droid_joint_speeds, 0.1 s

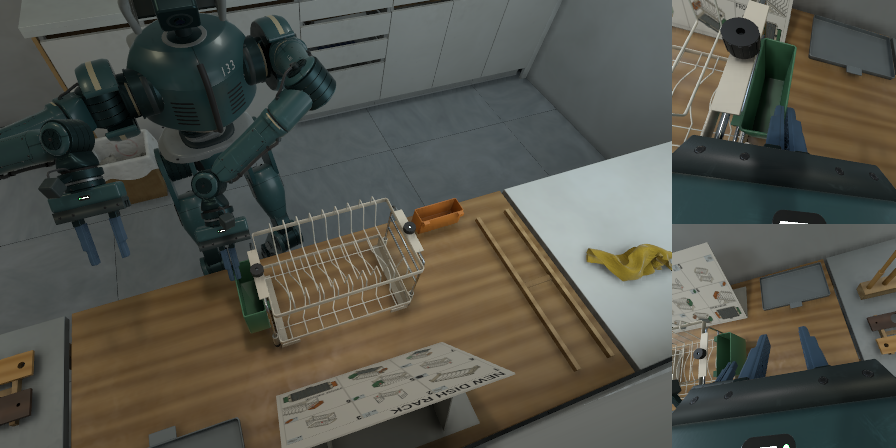R joints 105 71 -77 128 -110 90 64, 462 -302 356, 70 -11 -71, -17 -99 -1, 40. L joints 113 -8 -120 96 -120 61 109, 497 -113 171, 70 -13 -70, -18 -98 0, 3. Torso joints 370. Base. Camera 977 -144 1000, -49 30 -82, 49 87 3

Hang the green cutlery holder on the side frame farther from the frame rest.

[0.00, 0.00, 0.00, 0.00, 0.00, 0.00, 0.00, 0.63, -0.04, -0.01, -0.02, -0.01, -0.04, 0.00, 0.03, 1.00, 0.000, 0.000, 0.000, 0.00]
